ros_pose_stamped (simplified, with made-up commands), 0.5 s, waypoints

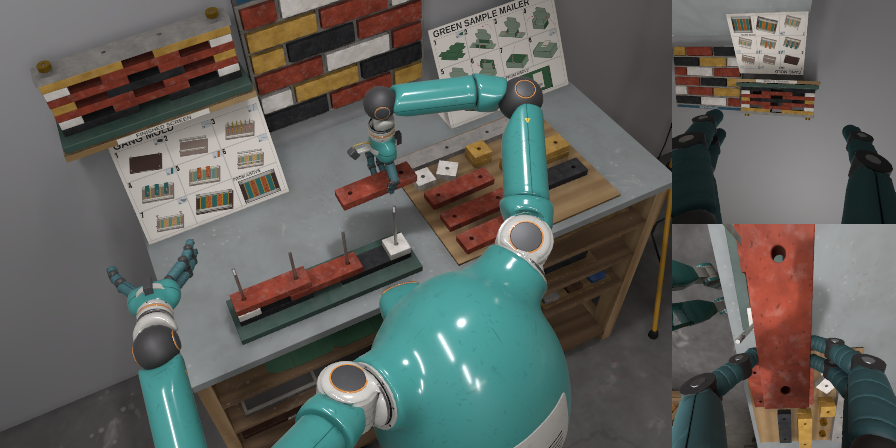R 431 -228 244, 0 0 -100, 95 -30 0, 49, tips 0 -33 145, 12 33 147, -12 33 146. L 433 348 460, 88 -41 -24, 42 91 0, 126, tips 0 75 145, 12 -74 147, -12 -74 147. Base. Camera -426 519 1421, 54 -37 -76, -65 -75 -10
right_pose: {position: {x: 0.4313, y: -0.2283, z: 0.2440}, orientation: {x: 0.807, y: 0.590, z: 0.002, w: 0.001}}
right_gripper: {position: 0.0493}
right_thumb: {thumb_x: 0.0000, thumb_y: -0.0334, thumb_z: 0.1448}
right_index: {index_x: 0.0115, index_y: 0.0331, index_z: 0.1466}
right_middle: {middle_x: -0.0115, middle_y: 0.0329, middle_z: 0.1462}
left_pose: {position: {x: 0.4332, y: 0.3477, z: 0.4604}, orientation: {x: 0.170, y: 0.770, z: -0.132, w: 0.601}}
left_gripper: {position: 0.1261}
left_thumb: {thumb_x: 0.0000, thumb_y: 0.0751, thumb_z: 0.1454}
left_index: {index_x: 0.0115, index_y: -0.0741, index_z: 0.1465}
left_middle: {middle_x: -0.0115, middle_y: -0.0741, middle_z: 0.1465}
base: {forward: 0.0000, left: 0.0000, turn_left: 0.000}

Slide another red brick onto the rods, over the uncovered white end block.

right_pose: {position: {x: 0.3897, y: -0.1620, z: 0.2383}, orientation: {x: 0.810, y: 0.587, z: 0.003, w: 0.001}}
right_gripper: {position: 0.0348}
right_thumb: {thumb_x: 0.0000, thumb_y: 0.0022, thumb_z: 0.1309}
right_index: {index_x: 0.0115, index_y: 0.0042, index_z: 0.1376}
right_middle: {middle_x: -0.0115, middle_y: 0.0041, middle_z: 0.1374}
left_pose: {position: {x: 0.4334, y: 0.3479, z: 0.4600}, orientation: {x: 0.169, y: 0.770, z: -0.133, w: 0.601}}
base: {forward: 0.0001, left: 0.0000, turn_left: 0.000}
